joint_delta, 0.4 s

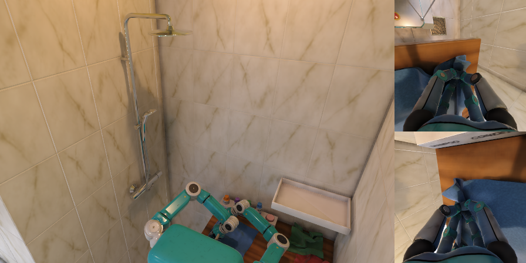R joints 75 27 -57 85 -93 67 21, 492 48 29, 0 58 -82, -71 -58 -41, 2, tips 0 -2 123, 7 0 120, 0 13 124, -6 0 128. L joints 110 15 -94 98 -73 100 -125, 336 57 27, 1 56 -83, -71 59 39, 3, tips 0 4 124, 6 0 121, 0 -13 124, -6 0 128. Torso joints 331. Base. Camera -615 -357 1357, 77 42 -49, 47 -88 0

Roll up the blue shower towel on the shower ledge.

R493504503504501495495498t500515488i484500489m500475484r534500478 L507489489491506496497497t500483489i482500488m500527484r532500479
